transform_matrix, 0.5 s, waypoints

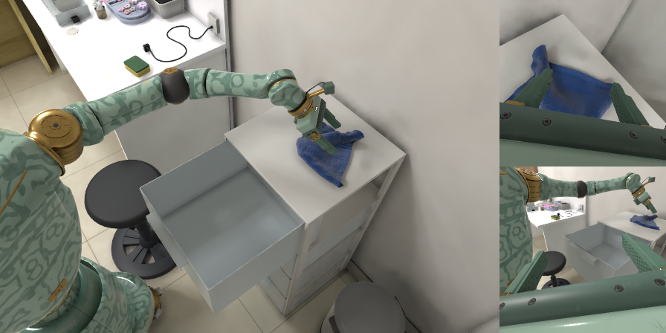R 449 -51 1057, -34 94 -8, 91 35 22, 110. L 652 619 977, 72 13 -68, 17 -98 0, 85. Camera 717 -85 1738, -24 55 -80, 91 41 0
right matrix: -0.235 0.911 -0.339 0.449 -0.002 0.349 0.937 -0.051 0.972 0.221 -0.081 1.057; gripper: 0.110
left matrix: 0.674 0.173 0.718 0.652 0.115 -0.985 0.129 0.619 0.730 -0.005 -0.684 0.977; gripper: 0.085

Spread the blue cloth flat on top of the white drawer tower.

right matrix: -0.236 0.910 -0.340 0.449 -0.002 0.349 0.937 -0.051 0.972 0.222 -0.080 1.057
left matrix: 0.621 0.074 0.781 0.683 0.041 -0.997 0.062 0.624 0.783 -0.007 -0.622 0.925; gripper: 0.076
